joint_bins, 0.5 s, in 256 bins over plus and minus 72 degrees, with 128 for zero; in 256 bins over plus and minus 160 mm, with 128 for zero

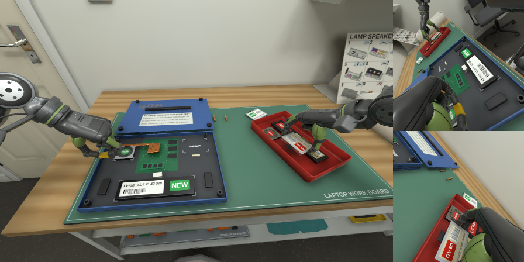R joints 103 93 -92 123 87 -63 14, 399 -362 847, 2 0 -100, 95 30 2, 73, tips 15 2 125, 24 90 125, 7 90 125, -10 42 56, -22 41 51. L joints 75 60 -58 106 115 -83 -46, 406 203 854, 0 -1 -100, 5 100 -1, 10, tips 19 -29 107, 18 -63 108, 6 -45 63, -10 -43 55, -22 -42 50. Torso joints 229. Base. Head -7 43. Camera 103 -11 1204, 73 -9 -68, -12 -99 0

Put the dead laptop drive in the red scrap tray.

126 129 127 129 126 131 130 155 129 128 128 128 128 128 128 128 128 128 128 128 128 128 128 128 128 128 128 128 128 128 0 128 128 128 128 128 128 128 128 128 128 128 128 128 128 128 128 128 128 128 128 128
